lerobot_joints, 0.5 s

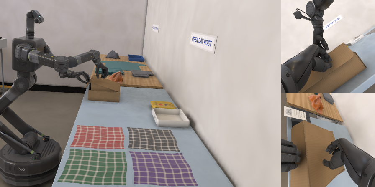R joints 84 27 -73 79 79 -66 1, 585 -59 175, -2 -3 -100, 66 75 -3, 31, tips 15 24 125, 21 70 125, 4 70 125, -13 70 122, -28 73 109. L joints 40 20 -75 116 -38 -68 74, 475 -53 124, 73 -22 -64, -62 18 -77, 4, tips 15 -37 125, 21 -56 126, 4 -56 126, -13 -57 122, -28 -59 109. Torso joints 280. Base. Camera 666 -2190 674, 12 95 -28, 99 -10 10
{"right_j1.pos": 84.1, "right_j2.pos": 27.1, "right_j3.pos": -72.8, "right_j4.pos": 78.8, "right_j5.pos": 79.0, "right_j6.pos": -66.1, "right_j7.pos": 0.7, "right_grip.pos": 33, "right_thumb_x.pos": 15.2, "right_thumb_y.pos": 23.8, "right_thumb_z.pos": 124.5, "right_index_x.pos": 21.1, "right_index_y.pos": 70.1, "right_index_z.pos": 125.0, "right_middle_x.pos": 4.0, "right_middle_y.pos": 70.3, "right_middle_z.pos": 125.1, "right_ring_x.pos": -12.6, "right_ring_y.pos": 70.4, "right_ring_z.pos": 121.6, "right_little_x.pos": -28.0, "right_little_y.pos": 72.8, "right_little_z.pos": 109.4, "left_j1.pos": 40.4, "left_j2.pos": 19.7, "left_j3.pos": -74.5, "left_j4.pos": 115.8, "left_j5.pos": -38.4, "left_j6.pos": -68.2, "left_j7.pos": 74.0, "left_grip.pos": 4, "left_thumb_x.pos": 14.6, "left_thumb_y.pos": -37.5, "left_thumb_z.pos": 124.8, "left_index_x.pos": 21.2, "left_index_y.pos": -56.0, "left_index_z.pos": 125.5, "left_middle_x.pos": 4.1, "left_middle_y.pos": -56.2, "left_middle_z.pos": 125.7, "left_ring_x.pos": -12.7, "left_ring_y.pos": -57.1, "left_ring_z.pos": 121.8, "left_little_x.pos": -27.5, "left_little_y.pos": -58.7, "left_little_z.pos": 109.2, "t1.pos": 280.0, "forward.pos": 0.0, "left.pos": 0.0, "turn_left.pos": 0.0}

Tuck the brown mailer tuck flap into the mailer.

{"right_j1.pos": 83.0, "right_j2.pos": 28.4, "right_j3.pos": -70.7, "right_j4.pos": 69.4, "right_j5.pos": 78.7, "right_j6.pos": -58.7, "right_j7.pos": -3.9, "right_grip.pos": 52, "right_thumb_x.pos": 15.2, "right_thumb_y.pos": 14.7, "right_thumb_z.pos": 124.5, "right_index_x.pos": 21.1, "right_index_y.pos": 79.3, "right_index_z.pos": 125.0, "right_middle_x.pos": 4.0, "right_middle_y.pos": 79.0, "right_middle_z.pos": 125.1, "right_ring_x.pos": -12.6, "right_ring_y.pos": 79.3, "right_ring_z.pos": 121.5, "right_little_x.pos": -27.0, "right_little_y.pos": 81.8, "right_little_z.pos": 109.4, "left_j1.pos": 40.5, "left_j2.pos": 19.6, "left_j3.pos": -74.5, "left_j4.pos": 115.7, "left_j5.pos": -38.3, "left_j6.pos": -68.2, "left_j7.pos": 74.0, "left_grip.pos": 4, "left_thumb_x.pos": 14.5, "left_thumb_y.pos": -37.6, "left_thumb_z.pos": 124.8, "left_index_x.pos": 21.1, "left_index_y.pos": -55.6, "left_index_z.pos": 125.2, "left_middle_x.pos": 4.1, "left_middle_y.pos": -56.7, "left_middle_z.pos": 125.7, "left_ring_x.pos": -12.7, "left_ring_y.pos": -57.5, "left_ring_z.pos": 121.8, "left_little_x.pos": -27.4, "left_little_y.pos": -59.5, "left_little_z.pos": 109.2, "t1.pos": 279.5, "forward.pos": -0.2, "left.pos": 0.1, "turn_left.pos": 0.0}
